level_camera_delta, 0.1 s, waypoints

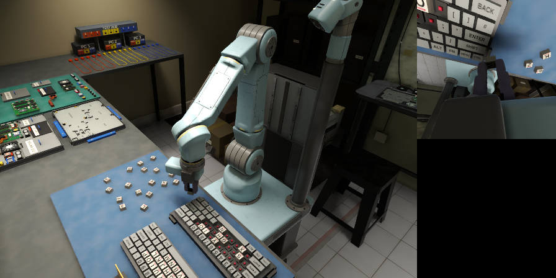R -42 576 597, 0 100 0, -93 0 36, 15. Camera 1508, 0 56 83, 100 -1 0

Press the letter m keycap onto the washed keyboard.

R516500474501562500497
